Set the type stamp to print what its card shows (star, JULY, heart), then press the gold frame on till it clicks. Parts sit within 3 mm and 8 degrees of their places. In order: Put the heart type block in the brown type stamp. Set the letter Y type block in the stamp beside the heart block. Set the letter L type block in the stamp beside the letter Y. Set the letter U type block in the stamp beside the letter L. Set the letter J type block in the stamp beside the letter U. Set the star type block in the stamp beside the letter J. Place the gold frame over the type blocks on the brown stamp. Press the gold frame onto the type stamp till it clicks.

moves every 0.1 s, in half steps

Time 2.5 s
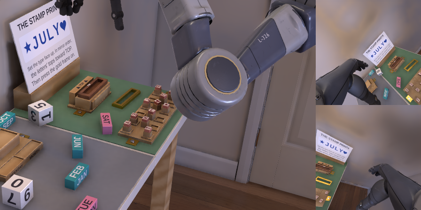C529 R518573572500600500419500559096t515488623i521606624m504606625r487607622l472604602e590544613 L474588493500600500581500441096t515512623i521394624m504394625r487393622l472396602e523587425

R504498501 L504498501
Lm500502500
Li498500500m500519499r500511501l500502501
L502498500i496500500m500544485r500542494l502524507
R502500500 Li495500500m501555462r502564467l506554496
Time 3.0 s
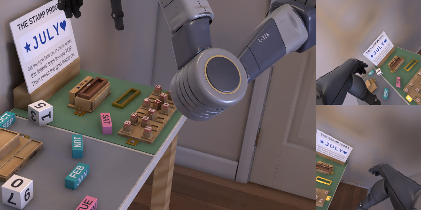C529 R518573572501600500419500559096t515488623i521606624m504606625r487607622l472604602e590544613 L474588493500600500581500441087t515512623i518395624m504427618r487422620l473410608e523587425

Lm502542456r503552448l507561468
Li498500500m502518468r502524453l504538454
Ll502512463
Lm501501494l500501486
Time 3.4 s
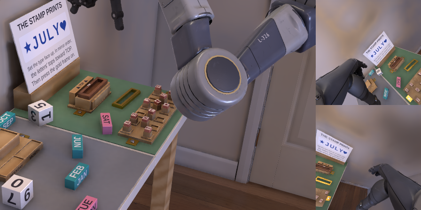C529 R518573572501600501419500559096t515488623i521606624m504606625r487607622l472604602e590544613 L474588493500600500581500441072t515512623i516395624m506456579r490460569l478461565e523587425

R504498501 Lt500499500i500501500m500500496r500499497l501500494
R513498506 L510508508500510500500t500491501i500509501
R525498516 L520522519500524500500t500487501i500512501m500500498
R540498527 L530538531500540500500t500485501i500515501
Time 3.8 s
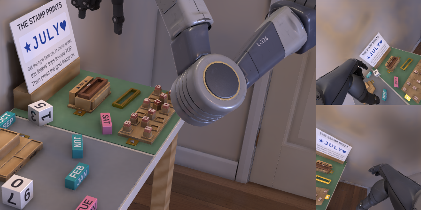C529 R521573574500600501419500559096t515488623i521606624m504606625r487607622l472604602e592545614 L476592496501600500572500431056t515502624i516405625m506456574r490459566l479461560e524589426

R551498533 L541550543500554500500t500487500i500514500
R556500538e548504538 L546558548500562502500t500487500i500513500e505548517
R558500538 L546560548500564502500t500486500i500512500e504544520
R558498536 L546560548500564500500t500487500i500512500e499542527
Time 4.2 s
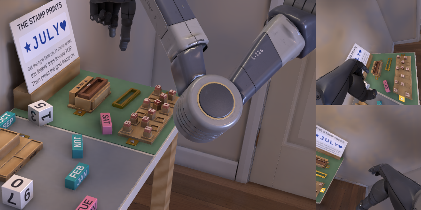C529 R533573582500600500419500559096t515488623i521606624m504606625r487607622l472604602e602546622 L486605506500600500533500406032t515486624i516422625m506456574r490459566l479461560e525600430

R556498536e543524533 L546560548500564500500t500490500i500512500e495538529
R556500538500500500500 L545560546500562500500t500491500i500512500e494532532
R556500538e544530528 L544560549500562500500t500492500i500504500e490528534
R549498533e535530522 L546558548500564500500t500496500i500504500e487524539
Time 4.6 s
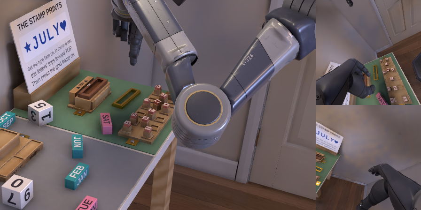C529 R545573591500600500419500559096t515488623i521606624m504606625r487607622l472604602e612551629 L495618517500600499485499401015t515475624i516433625m506456574r490459566l479461560e524607436

R537500525 L545560546500564500500t500497500i499502500e485520541
R523500514 L543562547500564500500t500496499i500506499e482516544
R511498504 L543562545502562500500t502478493i503521492m500500498r500500498l500499498e480514546
L536566538502552500500t500493498i501507498m499500500r500501500l500500499e489516541
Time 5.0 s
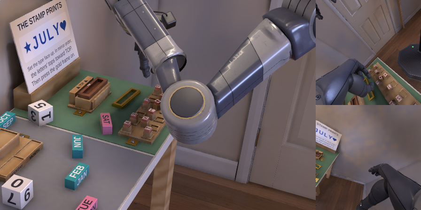C529 R549573593500600500419500559096t515488623i521606624m504606625r487607622l472604602e617554632 L505633527500600500441500419000t516462621i517447622m507456573r490459565l479461559e520611446

L526574528500536500500t501484495i502514495m500500498r500500498l500500498e500522531
L517568515500522500500t499510503i498487504m500500501r500500502l500500501e508522519
L509552504500510500500i498488504m500500501
L504530501t499511503r500500502
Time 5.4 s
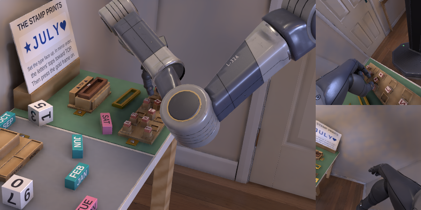C529 R549573593500600500419500559096t515488623i521606624m504606625r487607622l472604602e617554632 L508646530501600500430500429006t515468623i515437625m506456574r490460566l478461559e521616450

L502512500
hold
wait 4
R504498499
R506498499 L504496499
